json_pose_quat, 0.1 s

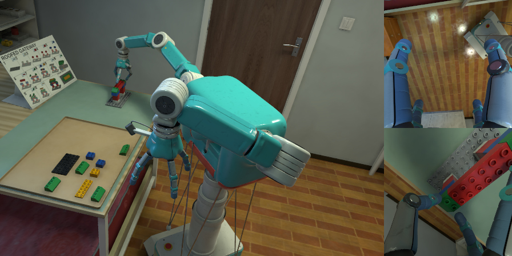R 197 -827 876, 0 1 -100, 81 -59 -1, 33, tips 0 -22 123, 101 0 104, 0 24 123, -98 0 107. L 451 314 1180, 0 1 -100, 1 -100 -1, 126, tips 0 73 123, 73 0 123, 0 -73 123, -73 0 123. Base. Camera 709 817 1702, -45 -70 -55, -88 46 14
{"right": {"position": [0.197, -0.827, 0.876], "rotation": [0.004, -0.891, -0.453, 0.000], "gripper": 0.033, "thumb": [0.000, -0.022, 0.123], "index": [0.101, 0.000, 0.104], "middle": [0.000, 0.024, 0.123], "ring": [-0.098, 0.000, 0.107]}, "left": {"position": [0.451, 0.314, 1.180], "rotation": [0.003, -1.000, -0.005, -0.002], "gripper": 0.126, "thumb": [0.000, 0.073, 0.123], "index": [0.073, 0.000, 0.123], "middle": [0.000, -0.073, 0.123], "ring": [-0.073, 0.000, 0.123]}, "base": [0.000, 0.000, 0.000]}

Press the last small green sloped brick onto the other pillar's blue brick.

{"right": {"position": [0.209, -0.801, 0.902], "gripper": 0.067, "thumb": [0.000, -0.043, 0.123], "index": [0.098, 0.000, 0.107], "middle": [0.000, 0.044, 0.123], "ring": [-0.098, 0.000, 0.108]}, "left": {"position": [0.451, 0.314, 1.179]}}
